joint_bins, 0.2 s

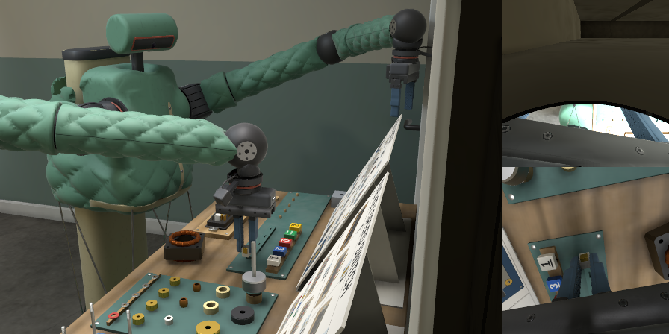R joints 123 62 -123 105 -77 82 -68, 742 -427 42, 0 0 -100, -96 -29 0, 14. L joints 115 29 -99 78 -70 98 -131, 881 125 247, 0 0 -100, 0 -100 0, 110. Torso joints 486. Camera 1260 -1222 491, -51 81 -29, 85 53 -1

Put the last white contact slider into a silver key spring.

133 129 131 137 127 131 114 22 128 128 128 128 128 128 128 255 129
